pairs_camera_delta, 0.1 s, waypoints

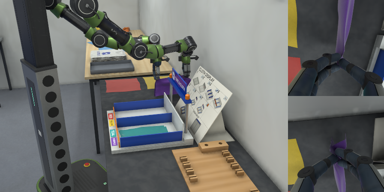R 273 -137 1876, 5 92 40, 17 38 -91, 0, tips 0 -4 145, 12 7 147, -12 10 145. L 84 -121 1851, 2 91 42, 17 41 -90, 0, tips 0 14 143, 12 1 145, -12 2 145. Base. Camera 795, -2 -91 -41

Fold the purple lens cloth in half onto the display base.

R: position x=-1 y=-37 z=-17 rotation rx=+0.5 ry=+0.6 rz=-0.3 thumb thumb_x=+0 thumb_y=+12 thumb_z=-7 index index_x=+0 index_y=-13 index_z=-6 middle middle_x=+0 middle_y=-3 middle_z=-1 | L: position x=-1 y=-37 z=-17 rotation rx=+0.0 ry=+0.0 rz=-0.1 thumb thumb_x=+0 thumb_y=-8 thumb_z=-3 index index_x=+0 index_y=+6 index_z=-3 middle middle_x=+0 middle_y=+6 middle_z=-3 | base forward=+0 left=+0 turn_left=+0.0
